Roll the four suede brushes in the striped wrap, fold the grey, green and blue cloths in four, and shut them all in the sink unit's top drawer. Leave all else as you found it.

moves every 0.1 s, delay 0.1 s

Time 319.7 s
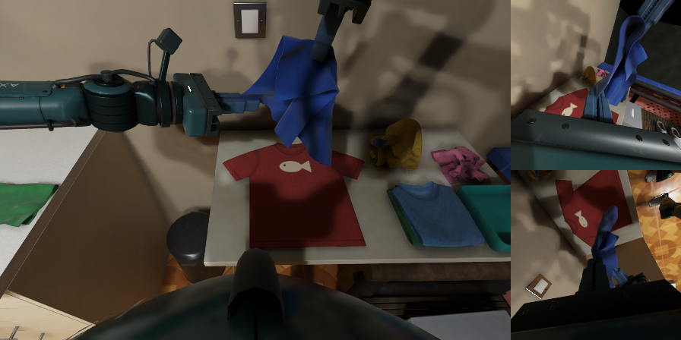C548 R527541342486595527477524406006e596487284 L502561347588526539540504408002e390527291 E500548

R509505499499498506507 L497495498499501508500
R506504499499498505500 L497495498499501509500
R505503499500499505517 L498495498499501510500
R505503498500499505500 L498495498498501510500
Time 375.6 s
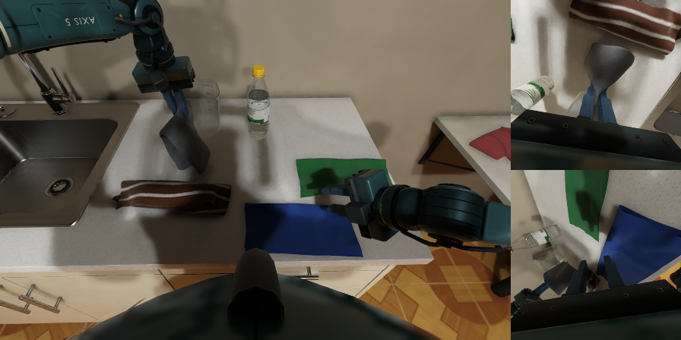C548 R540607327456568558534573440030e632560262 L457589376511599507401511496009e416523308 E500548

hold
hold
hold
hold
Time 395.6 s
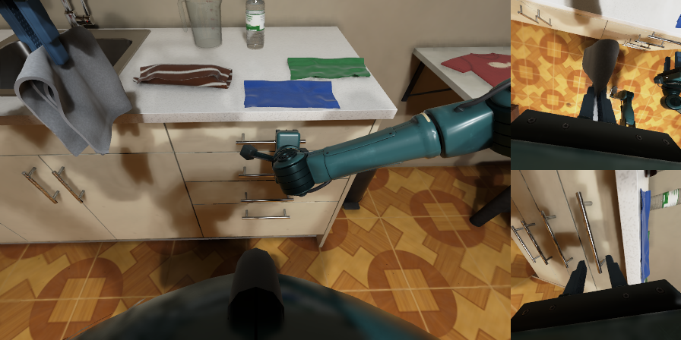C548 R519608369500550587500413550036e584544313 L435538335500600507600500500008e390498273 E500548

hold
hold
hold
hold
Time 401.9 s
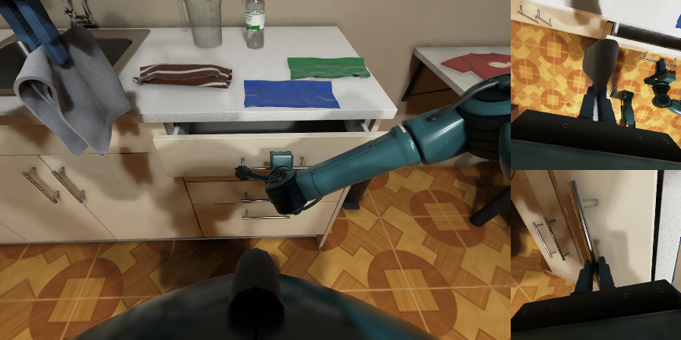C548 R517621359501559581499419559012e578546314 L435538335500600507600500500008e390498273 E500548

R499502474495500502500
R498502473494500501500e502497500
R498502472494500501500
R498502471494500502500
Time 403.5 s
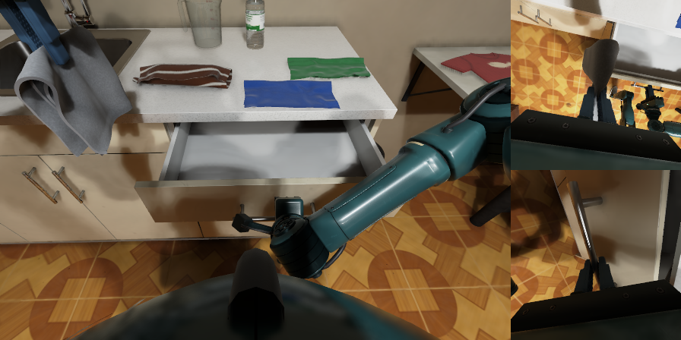C548 R518621322501575566498434575012e579547314 L435538335500600507600500500008e390498273 E500548

R496503484496500502500
R496503486496500502500
R496503488
R496503490497500502500
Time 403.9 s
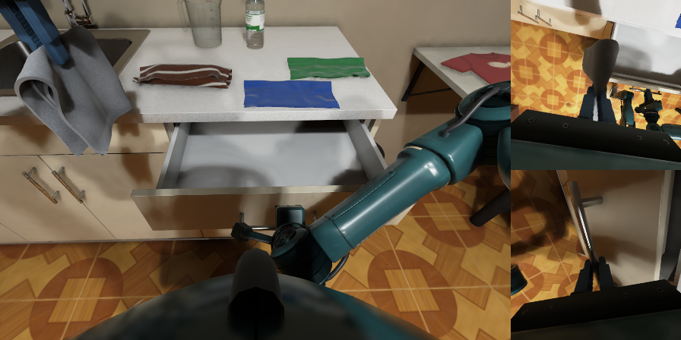C548 R518621318502577564498436577012e579548314 L435538335500600507600500500008e390498273 E500548

hold
hold
hold
R496503497498499503515
hold
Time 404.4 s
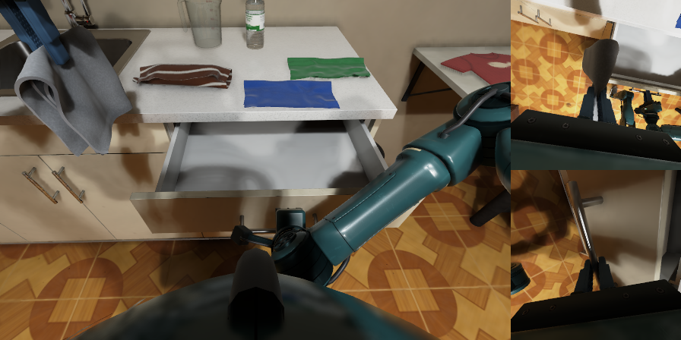C548 R518621316501578562498438578015e579548314 L435538335500600507600500500008e390498273 E500548

hold
hold
hold
hold
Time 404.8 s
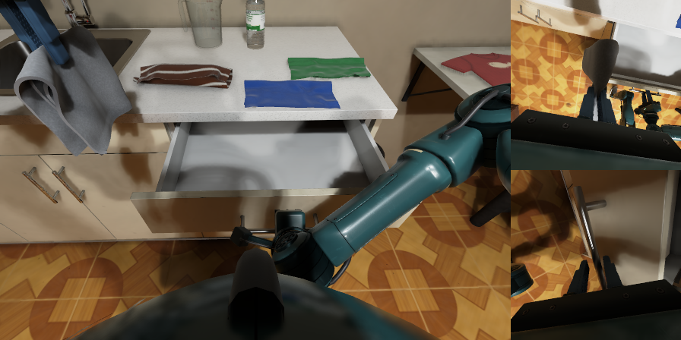C548 R517622316499579562499438579027e579549314 L435538335500600507600500500008e391498273 E500548

hold
hold
R500497497
R500494494500500500503
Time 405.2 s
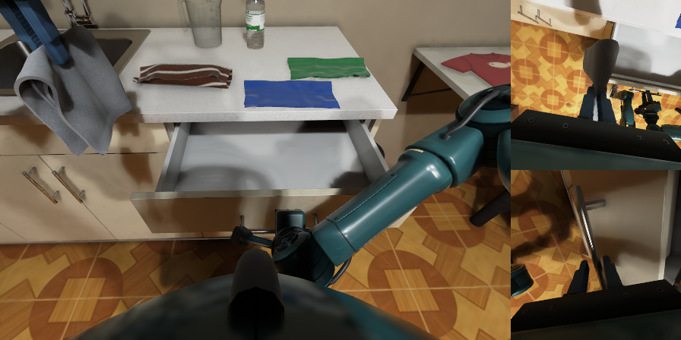C548 R517621315499579562499438579027e579549314 L435538335500600507600500500008e391498273 E500548

R500492492
R500490492
R500488493
R501486494
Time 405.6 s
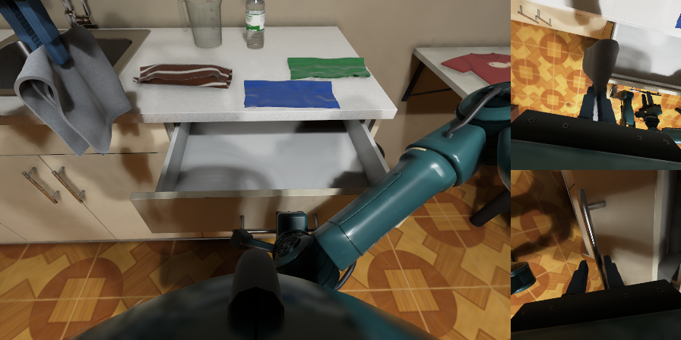C548 R517618312499579562499438579030e579547314 L435538335500600507600500500008e391498273 E500548

R504480496497501500500
R507473498494502501500e516476497
R511467499492503502500
R514465499491504502500
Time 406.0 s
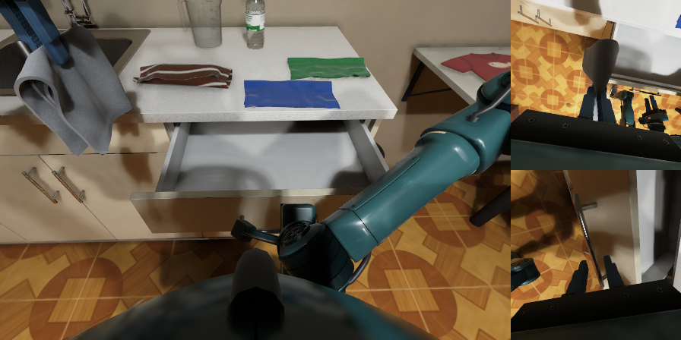C548 R521605311500583555502445583030e586538312 L435538335500600507600500500008e391498273 E500548

R515467500492504502500
R514469501493505503500
R514472503493507504500
R516474505494510505500
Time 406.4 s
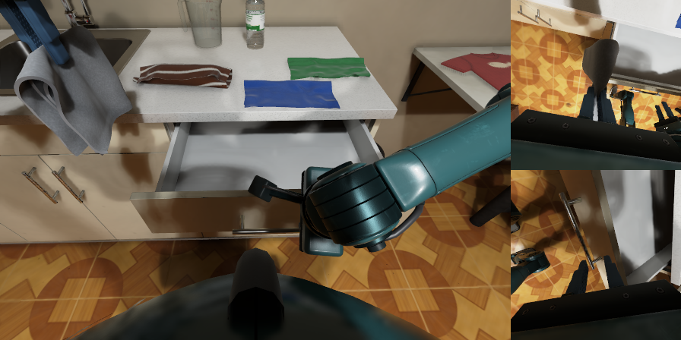C548 R526593311500589546510454588030e599529306 L435538335500600507600500500008e391498273 E500548

R516476507495513506500
R516477509495515507500
R516479510495516507500
R516481511495517506500
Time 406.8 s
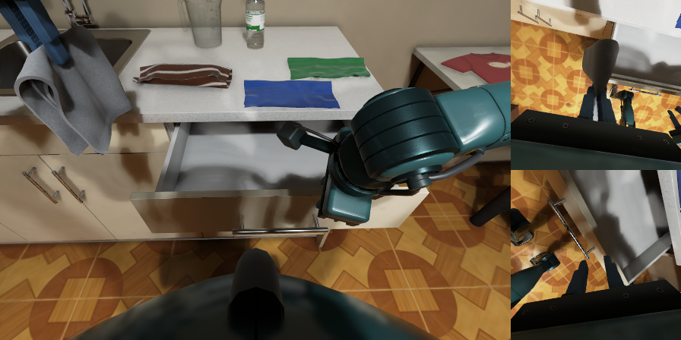C548 R533582314499592539532464587030e610526297 L435538335500600507600500500008e391498273 E500548

R514484512496516506500
R513486514496516506500
R512488516496516505500e509495491
R511489518497516505500
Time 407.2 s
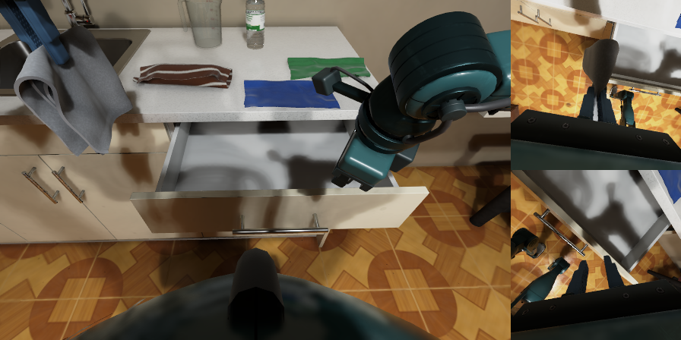C548 R540575320500595532556474578030e615525292 L435538335500600507600500500008e391498273 E500548

R510489520497517505500
R510490522496517505500
R508492522497516505500
R506495521497516504500
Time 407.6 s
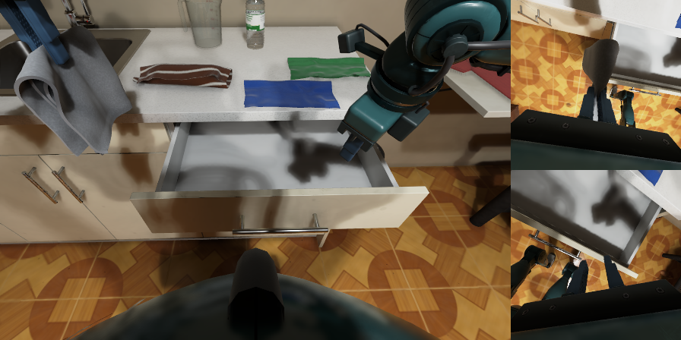C548 R544571329500596527576483562030e615525292 L435538335500600507600500500008e391498273 E500548

R504497520497516504500
R502499519498516504503
R501499518498517504500
R501499518498518504505
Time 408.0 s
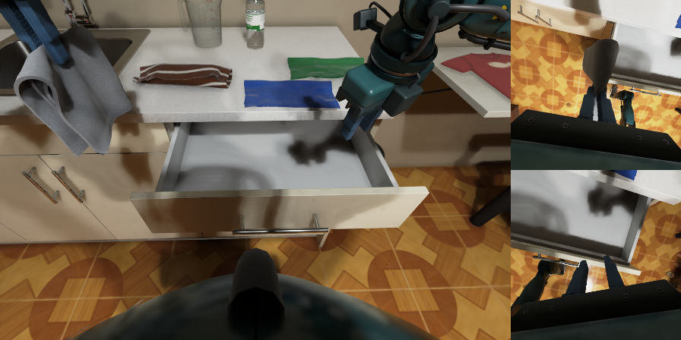C548 R545569339500598522592491539033e613525294 L435538335500600507600500500008e391498273 E500548

R500500518498517503500
R500500517498516503503
R500500516498516503500
R500500514499514503500
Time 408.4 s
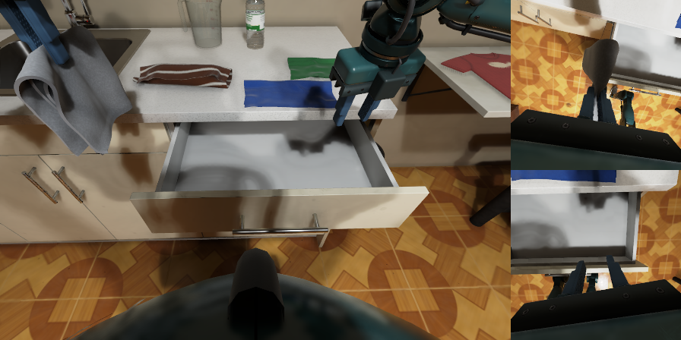C548 R545569346500598519598496517039e609525298 L435538335500600507600500500008e391498273 E500548

R500500511499511502500
R500500509499509502500
hold
hold
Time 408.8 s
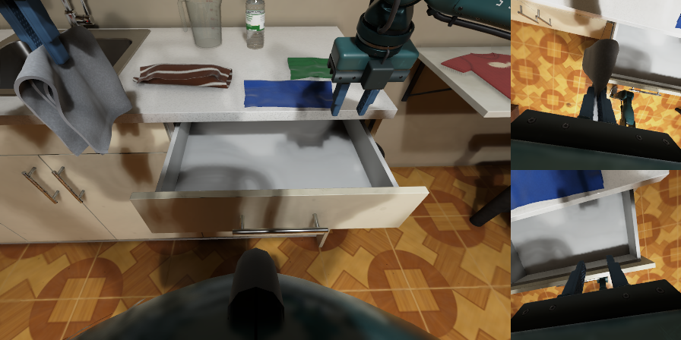C548 R545569350500599517600500501039e607525299 L435538335500600507600500500008e391498273 E500548

R500500500500500500500
hold
L501500501
R502499501 L507502503
